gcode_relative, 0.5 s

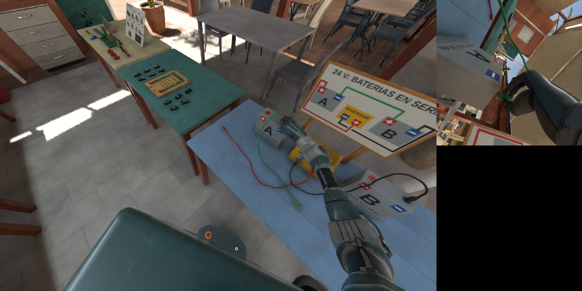R 739 -117 966, 99 10 -6, -10 99 6, 9, tips 15 34 124, 23 59 125, 6 57 125, -10 43 56, -22 42 50. Base. Head 22 57. Camera 120 23 1522, 51 21 -84, 38 -93 0

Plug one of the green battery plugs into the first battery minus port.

G91 G1 X0.7 Y-0.1 Z-2.2 A0.0 B0.0 C0.0 S0.0
M100 (thumb) 1.2 7.6 -3.9
M100 (index) -0.7 -3.0 -1.0
M100 (middle) -0.3 -4.5 -3.0
